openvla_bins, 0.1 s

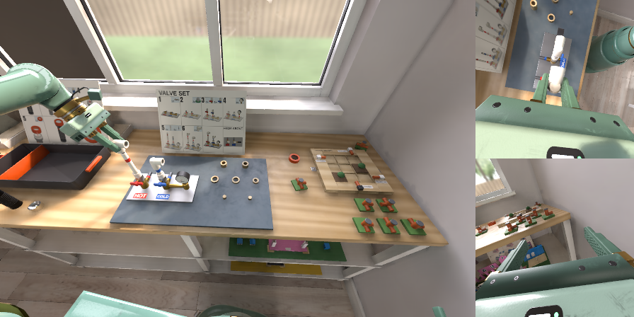R 553 399 397, 37 -61 70, 93 29 -24, 110. L -377 -43 528, 47 63 62, -4 72 -70, 24. Camera 593, 0 -70 -71

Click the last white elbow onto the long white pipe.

128 128 128 128 128 128 255 128 129 130 128 129 129 32
